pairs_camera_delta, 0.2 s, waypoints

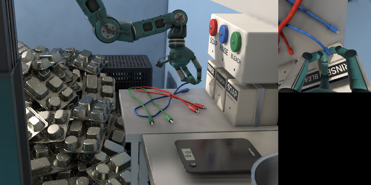R 212 -45 1421, 50 76 41, 60 -65 47, 6, tips 0 -3 151, 20 12 151, -6 4 153. Base. Camera 1414, 2 -94 -35

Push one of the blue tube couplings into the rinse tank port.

position x=+2 y=+10 z=+9 rotation rx=+0.4 ry=+5.8 rz=+2.2 grip=+21 thumb thumb_x=+0 thumb_y=+24 thumb_z=-17 index index_x=-31 index_y=-18 index_z=-20 middle middle_x=+35 middle_y=-20 middle_z=-33 | base forward=+0 left=+0 turn_left=+0.0
